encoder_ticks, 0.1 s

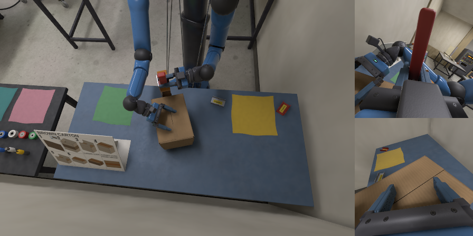R joints -23 31 74 57 -90 108, 527 175 211, -19 83 -52, 97 22 0, 94. L joints 10 -20 141 73 -65 -39, 418 77 354, 64 -77 0, -74 -61 28, 26. Torso joints 711. Base. Camera 755 391 1067, -28 -21 -94, -47 88 -6
1789,2396,2891,2701,1030,3272,94,2159,1817,3656,2884,1311,1605,26,711,0,0,2048

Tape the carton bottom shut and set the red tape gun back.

1787,2397,2880,2692,1033,3267,94,2163,1829,3662,2874,1306,1618,0,710,0,0,2048
